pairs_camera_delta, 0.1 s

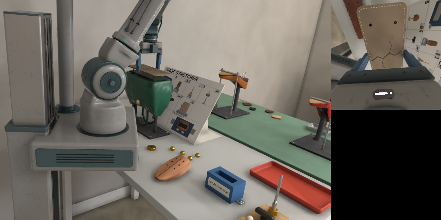R -78 -192 1343, -8 94 33, 78 -15 61, 99. Base. Camera 555, 9 -94 -32

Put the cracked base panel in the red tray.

position x=+18 y=-15 z=-20 rotation rx=+0.0 ry=+0.1 rz=+0.0 grip=-10 | base forward=+0 left=+0 turn_left=+0.0
